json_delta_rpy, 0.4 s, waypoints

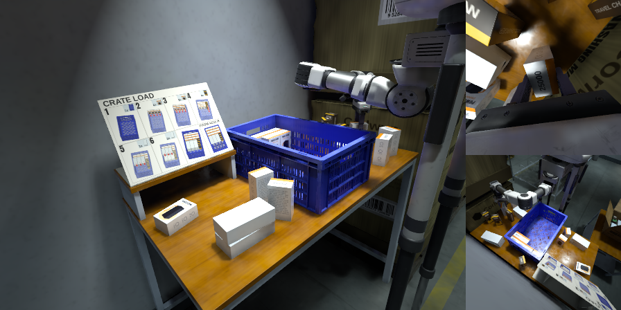R 554 -337 932, 0 0 -100, 71 -70 0, 47. Base. Camera -55 861 1327, 76 -53 -39, -60 -80 -9

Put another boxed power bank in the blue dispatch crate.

{"arm": {"position": {"x": 8.6, "y": 35.1, "z": 154.4}, "rotation": {"roll": 0.5, "pitch": -1.2, "yaw": -16.9}, "grip": 0.38}, "base": {"forward": -0.1, "left": 0.0, "turn_left": 0.0}}
